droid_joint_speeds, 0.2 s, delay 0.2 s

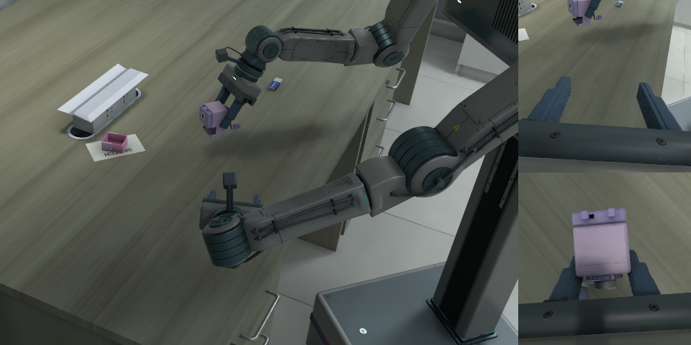R joints -1 21 103 24 -71 -4, 544 -350 85, 49 8 -87, 15 -99 -1, 45. L joints 47 -4 27 61 -104 67, 643 14 146, -40 -85 -34, -91 43 0, 74. Torso joints 851. Camera 1055 957 1013, -35 -71 -61, -93 37 10

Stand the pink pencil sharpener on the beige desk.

[0.01, -0.06, -0.17, -0.01, 0.14, -0.06, 0.68, -0.01, 0.00, 0.01, 0.00, 0.00, 0.00, 0.33, 0.000]
